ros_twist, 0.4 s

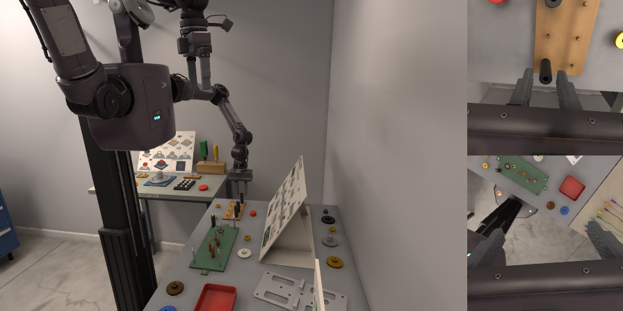R 333 -136 606, 0 0 -100, 59 -81 -1, 110. L 333 325 65, 0 0 -100, -100 0 0, 30. Base. Camera 579 -795 622, -23 93 -30, 97 22 -5

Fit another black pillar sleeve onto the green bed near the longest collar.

right_twist: {linear: {x: 0.001, y: 0.000, z: 0.000}, angular: {x: 0.00, y: 0.00, z: 0.00}}
right_gripper: {position: 0.110}
left_twist: {linear: {x: 0.001, y: 0.000, z: -0.067}, angular: {x: 0.00, y: 0.00, z: 0.00}}
left_gripper: {position: 0.030}
cmd_vel: {linear: {x: 0.000, y: 0.000}, angular: {z: 0.000}}
